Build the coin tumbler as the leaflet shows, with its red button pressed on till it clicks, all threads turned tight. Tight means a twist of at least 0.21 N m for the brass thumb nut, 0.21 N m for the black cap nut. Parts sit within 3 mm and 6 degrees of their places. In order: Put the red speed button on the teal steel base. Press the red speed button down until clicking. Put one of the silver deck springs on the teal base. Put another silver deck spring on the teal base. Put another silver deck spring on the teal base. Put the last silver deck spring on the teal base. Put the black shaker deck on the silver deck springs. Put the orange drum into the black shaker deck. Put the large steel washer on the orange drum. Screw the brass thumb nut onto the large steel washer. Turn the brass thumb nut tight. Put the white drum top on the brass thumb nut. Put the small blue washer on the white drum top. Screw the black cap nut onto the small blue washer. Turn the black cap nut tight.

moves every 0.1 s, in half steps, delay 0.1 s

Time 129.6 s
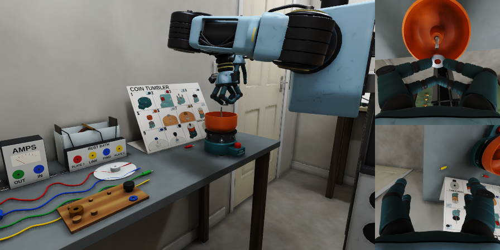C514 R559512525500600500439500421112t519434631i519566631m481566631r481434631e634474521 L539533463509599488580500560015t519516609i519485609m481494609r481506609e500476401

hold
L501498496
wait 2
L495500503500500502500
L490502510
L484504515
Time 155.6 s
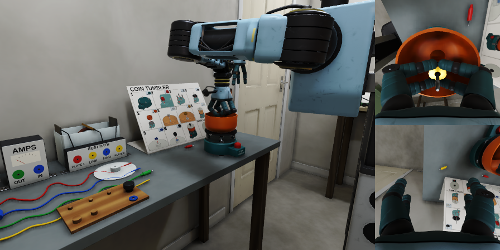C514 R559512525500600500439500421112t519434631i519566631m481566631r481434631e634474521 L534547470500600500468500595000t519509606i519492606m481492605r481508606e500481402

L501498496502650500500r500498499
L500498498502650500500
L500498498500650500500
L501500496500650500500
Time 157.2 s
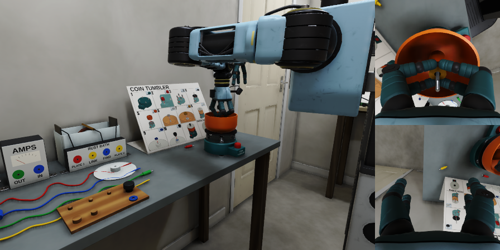C514 R559512525500600500439500421112t519434631i519566631m481566631r481434631e634474521 L534547470500600500510500401000t519509606i519492606m481492606r481508606e500484402

L500498498500568500500
hold
hold
hold
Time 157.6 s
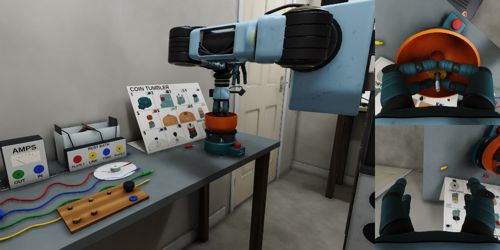C514 R559512525500600500439500421112t519434631i519566631m481566631r481434631e634474521 L534547470500600499473499404000t519509606i519492606m481492606r481508606e500484402

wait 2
Lt500501500i500501499m500501499r500499499
Lt500504502i500497501m500496501r500503501
Lt500508503i500491503m500491503r500508503
L499496496502492500500t500509503i500490503m500490503r500510503
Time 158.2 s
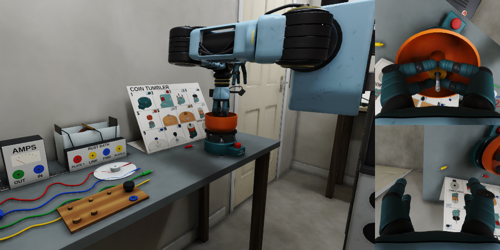C514 R559512525500600500439500421112t519434631i519566631m481566631r481434631e634474521 L534547470500600500472500404003t519511607i519491606m481491606r481509606e500484402

L499498496502452500500t500508502i500490503m500490503r500510503
L499498496500408500500t500504501i500495502m500494502r500505502
L501498496500374500500t500501500i500498501m500498501r500502501
L500498498500358500500
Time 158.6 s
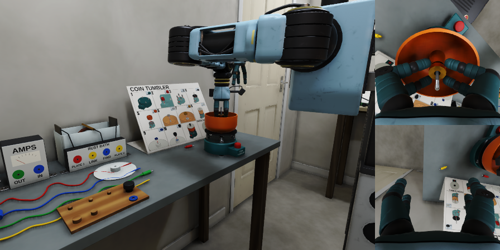C514 R559512525500600500439500421112t519434631i519566631m481566631r481434631e634474521 L534547470500600500502500400022t519519609i519481609m481481609r481519609e500484402

L500498498500352500500
L500500498500350500500
L501500496500350500500
L501500496500350500500e502490500
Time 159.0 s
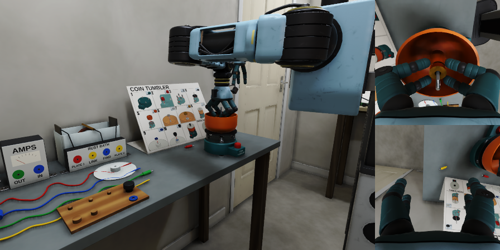C514 R559512525500600500439500421112t519434631i519566631m481566631r481434631e634474521 L534547470500600500575500434021t519519609i519481609m481481609r481519609e500484402

L501498496500350500500
L500498498500350500500
L500498498500350500500
L500498498500350500500
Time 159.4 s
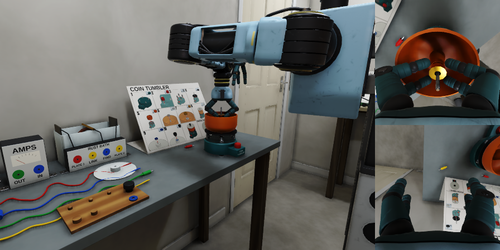C514 R559512525500600500439500421112t519434631i519566631m481566631r481434631e634475521 L534547470500600499599500512021t519519609i519481609m481481609r481519609e500482402

L501498496500350500500
L501498496500350500500
L501500496500350500500
L500500498500350500500
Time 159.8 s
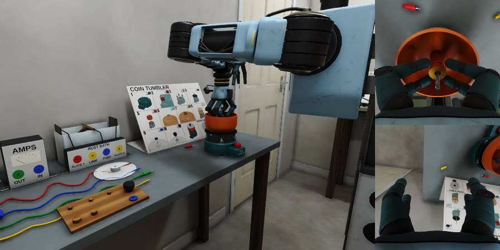C514 R559512525500600500439500421112t519434631i519566631m481566631r481434631e634475521 L534547470500600500557500582021t519519609i519481609m481481609r481519609e500481402

L500500498500350500500
L501498496500350502500
L501498496500350502500
L501498496500350500500
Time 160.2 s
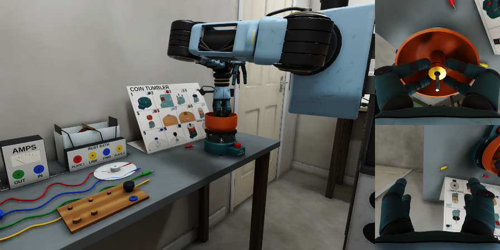C514 R559512525500600500439500421112t519434631i519566631m481566631r481434631e634475521 L534547470500600500476500597021t519519609i519481609m481481609r481519609e500480402

L500500498500350500500
L500500498500350500500
L500500498500350500500
L501498496500350500500
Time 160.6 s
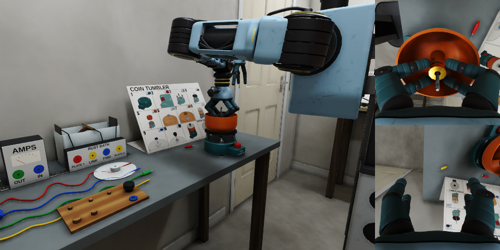C514 R559512525500600500439500421112t519434631i519566631m481566631r481434631e634475521 L534547470500600500412500547021t519519609i519481609m481481609r481519609e501479402

L501498496500350500500
L501498496500354500500
L500498498500372500500
L500498498500396498500
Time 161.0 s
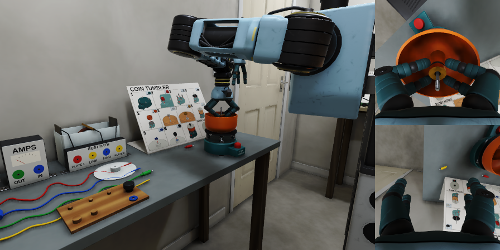C514 R559512525500600500439500421112t519434631i519566631m481566631r481434631e634475521 L534547470499600500406499466021t519519609i519481609m481481609r481519609e501477402

L500500498500434498500
hold
L499500496500488500500
hold
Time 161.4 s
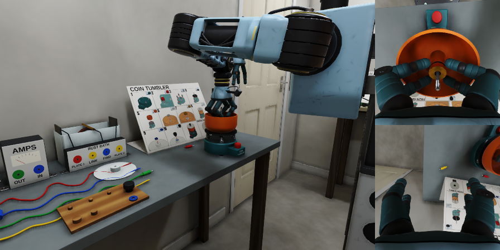C514 R559512525500600500439500421112t519434631i519566631m481566631r481434631e634475521 L534547470500600500425500434021t519519609i519481609m481481609r481519609e501477402

hold
L500498498
Lt500495500i500505500m500505500r500495500
hold
Lt500495500i500505500m500505500r500495500
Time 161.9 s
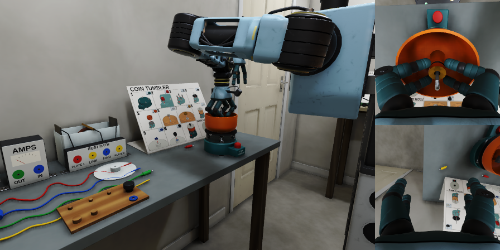C514 R559512525500600500439500421112t519434631i519566631m481566631r481434631e634475521 L534547470500600500425500434015t519516609i519484609m481484609r481516610e501477402

Lt500495500i500505500m500505500r500495500
Lt500498499i500503498m500503498r500497498
Lt500494496i500510493m500510493r500490493
L501500496502526500500t500492494i500513491m500512491r500487491
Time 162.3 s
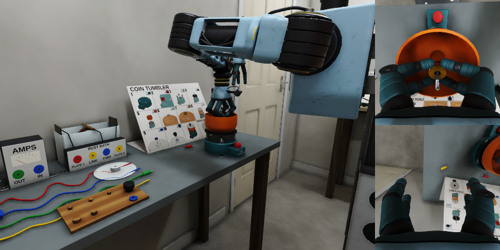C514 R559512525500600500439500421112t519434631i519566631m481566631r481434631e634475521 L534547470500600500425500434006t519511608i519489608m481489608r481511608e501477402

L501500496502570500500t500496497i500507496m500507496r500493496
L501500496502612500500t500497499i500505498m500505498r500495498
L501500496500636500500t500498500i500504499m500503499r500497499
L501502496500646500500i500503499m500503499r500497499
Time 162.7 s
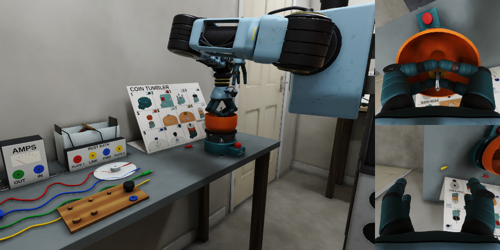C514 R559512525500600500439500421112t519434631i519566631m481566631r481434631e634475521 L534547470500600500403500477000t519508606i519493606m481494606r481506606e500478402

L499502496500648500500t500498500i500502500m500502500r500498500
L498502498500650500500t500499500i500501500m500501500r500499500
L498502498500650500500t500500501i500500501m500499501r500500501
L498502498502650500500i500500501m500499501r500501501
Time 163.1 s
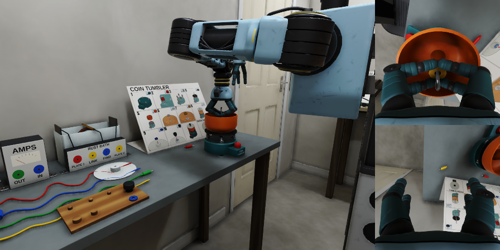C514 R560512525500600500439500421112t519434631i519566631m481566631r481434631e634475521 L534547470500600500418500557000t519508607i519493607m481494606r481507606e500480402

L498502498502650500500t500501501i500499501m500498501
L500504498502650502500m500498501r500501501
L500504498500650502500i500499501
L501504496500650500500t500501501m500499502r500501502e500500500
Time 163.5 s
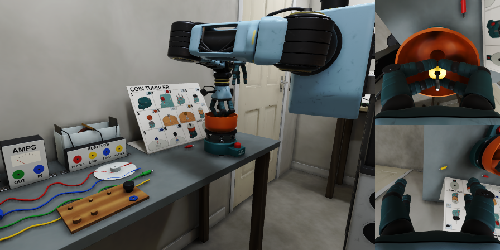C514 R559512525500600500439500421112t519434631i519566631m481566631r481434631e634475521 L534547470500600500488500599000t519508608i519492607m481492607r481508607e500482402

L501502496500650500500
L500502498500650500500m500499501r500501501
L500502498502650500500m500499501
L500502498502650500500
